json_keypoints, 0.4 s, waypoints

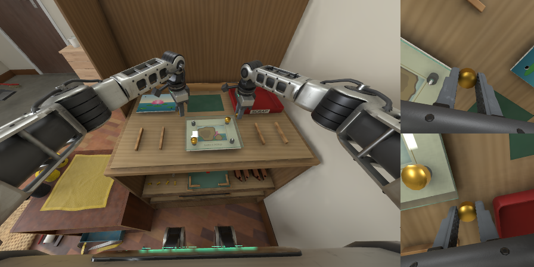R 588 -194 834, -1 0 -100, 100 4 -1, 25. L 573 78 870, 0 0 -100, 91 42 0, 25. Base. Camera 116 -1 1272, 63 -1 -78, -2 -100 0
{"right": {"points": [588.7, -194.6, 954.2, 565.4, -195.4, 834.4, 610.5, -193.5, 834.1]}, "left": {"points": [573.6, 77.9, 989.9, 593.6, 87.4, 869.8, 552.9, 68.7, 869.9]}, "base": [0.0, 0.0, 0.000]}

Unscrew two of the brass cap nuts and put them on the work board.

{"right": {"points": [588.5, -195.4, 925.2, 568.4, -195.8, 805.3, 607.4, -194.3, 805.1]}, "left": {"points": [578.0, 83.5, 951.6, 596.9, 84.7, 831.5, 558.2, 83.1, 831.7]}}
